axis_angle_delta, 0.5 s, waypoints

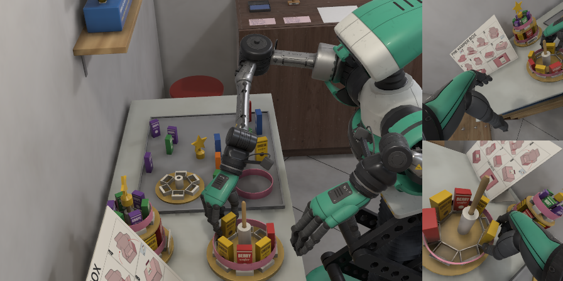R 509 98 55, -6 13 -99, 81 58 3, 18, tips 20 26 125, 19 72 125, 6 44 74, -10 40 66, -21 39 59. L 351 382 260, 0 0 -100, -100 0 0, 96, tips 15 12 123, 21 -106 124, 4 -106 125, -13 -107 122, -28 -104 102. Base. Camera 632 1090 1009, -8 -82 -57, -99 14 -6

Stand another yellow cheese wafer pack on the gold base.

right position: 0.0 0.0 0.0; rotation: 0.80 -0.59 0.12 0.1; gripper: 2.1; thumb: 0.0 -0.2 0.0; index: 0.0 0.2 0.0; middle: 0.0 0.0 0.0; ring: 0.0 0.0 0.0; little: 0.0 0.0 0.0
left position: 0.0 0.0 0.0
base: 0.0 0.0 0.0
